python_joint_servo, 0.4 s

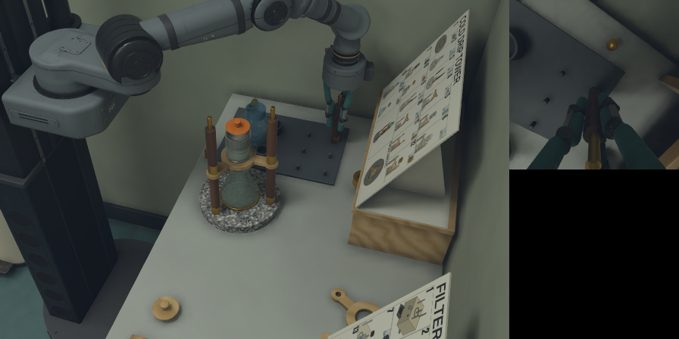R joints 5 -48 78 46 -18 66 40, 580 333 837, 0 0 -100, 24 97 0, 21. Torso joints 830. Camera 726 -842 1852, -21 67 -72, 95 30 0
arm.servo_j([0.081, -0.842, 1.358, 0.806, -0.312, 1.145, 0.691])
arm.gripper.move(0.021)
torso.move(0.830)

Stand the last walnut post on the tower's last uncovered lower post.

arm.servo_j([0.098, -0.862, 1.297, 0.840, -0.323, 1.176, 0.684])
arm.gripper.move(0.013)
